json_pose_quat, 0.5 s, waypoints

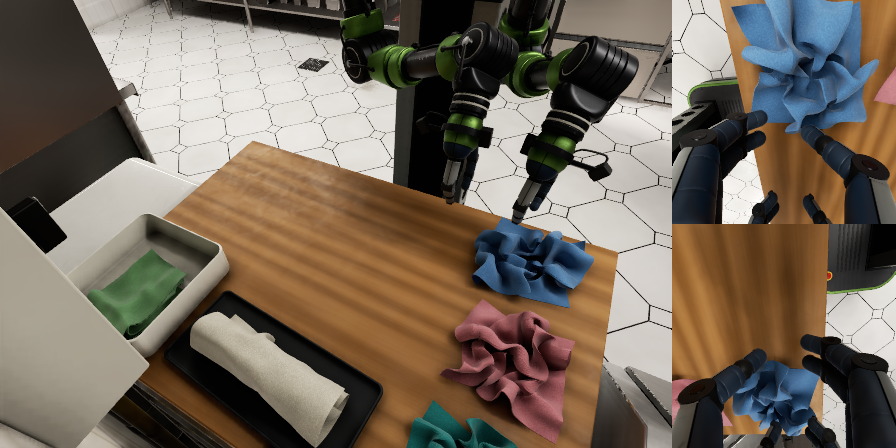R 379 190 89, 5 5 -100, -100 2 -5, 34, tips 0 -26 145, 12 24 147, -12 25 147. L 379 313 90, 5 -7 -100, 98 -17 7, 34, tips 0 26 146, 12 -25 147, -12 -25 147. Base. Camera 960 307 600, -57 -39 -72, -49 87 -7
{"right": {"position": [0.379, 0.190, 0.089], "rotation": [0.036, -0.699, 0.714, -0.002], "gripper": 0.034, "thumb": [0.000, -0.026, 0.145], "index": [0.012, 0.024, 0.147], "middle": [-0.012, 0.025, 0.147]}, "left": {"position": [0.379, 0.313, 0.090], "rotation": [0.044, 0.764, 0.643, -0.001], "gripper": 0.034, "thumb": [0.000, 0.026, 0.146], "index": [0.012, -0.025, 0.147], "middle": [-0.012, -0.025, 0.147]}, "base": [0.000, 0.000, 0.000]}

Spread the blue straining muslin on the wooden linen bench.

{"right": {"position": [0.379, 0.190, 0.090], "rotation": [0.037, -0.699, 0.714, -0.001], "thumb": [0.000, -0.025, 0.145], "index": [0.012, 0.025, 0.147]}, "left": {"position": [0.379, 0.312, 0.090], "rotation": [0.043, 0.764, 0.643, -0.001], "middle": [-0.012, -0.024, 0.147]}, "base": [0.000, 0.095, 0.002]}
